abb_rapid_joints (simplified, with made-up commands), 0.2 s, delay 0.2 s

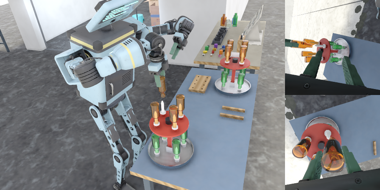R joints 118 30 -88 92 108 -95 56, 464 -112 415, 1 10 -99, -15 98 10, 41. L joints 78 71 -52 123 -50 65 -126, 354 186 411, 0 -83 -56, -13 56 -82, 44. Torso joints 504. Base. Camera 1043 -931 995, -55 64 -54, 80 59 -11
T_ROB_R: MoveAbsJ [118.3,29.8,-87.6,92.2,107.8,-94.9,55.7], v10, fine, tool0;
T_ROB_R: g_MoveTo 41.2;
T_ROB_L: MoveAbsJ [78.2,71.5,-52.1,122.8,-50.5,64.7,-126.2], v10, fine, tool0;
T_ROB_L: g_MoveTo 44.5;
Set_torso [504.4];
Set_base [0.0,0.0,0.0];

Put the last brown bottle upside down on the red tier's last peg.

T_ROB_R: MoveAbsJ [118.7,27.0,-89.8,91.7,105.7,-97.6,56.0], v60, fine, tool0;
T_ROB_R: g_MoveTo 31.4;
T_ROB_L: MoveAbsJ [78.2,71.3,-52.2,122.7,-50.5,64.8,-126.1], v10, fine, tool0;
Set_base [0.1,0.0,0.0];
